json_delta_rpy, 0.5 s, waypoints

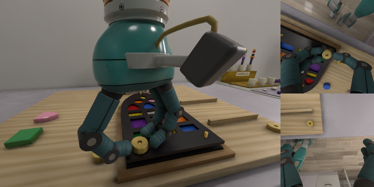R 360 -339 932, 0 1 -100, 27 -96 -1, 126, tips 0 -94 133, 12 93 134, -12 93 134. L 312 13 861, 0 -1 -100, -60 80 -1, 23, tips 0 21 129, 12 -19 131, -12 -19 131. Base. Camera 192 5 979, 95 5 -31, 6 -100 0

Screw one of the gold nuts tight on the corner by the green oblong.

{"right": {"position": {"x": 0.1, "y": 0.1, "z": 0.1}, "thumb": {"thumb_x": 0.0, "thumb_y": 0.6, "thumb_z": -0.4}, "index": {"index_x": 0.0, "index_y": 0.3, "index_z": -0.2}, "middle": {"middle_x": 0.0, "middle_y": 0.2, "middle_z": -0.2}}, "left": {"position": {"x": 0.3, "y": 0.1, "z": 0.0}, "rotation": {"roll": 0.4, "pitch": 0.7, "yaw": 62.9}, "grip": 0.19, "thumb": {"thumb_x": 0.0, "thumb_y": 0.3, "thumb_z": 0.1}, "index": {"index_x": 0.0, "index_y": -0.2, "index_z": -0.1}, "middle": {"middle_x": 0.0, "middle_y": -0.2, "middle_z": -0.1}}, "base": {"forward": -0.1, "left": -0.2, "turn_left": 0.0}}
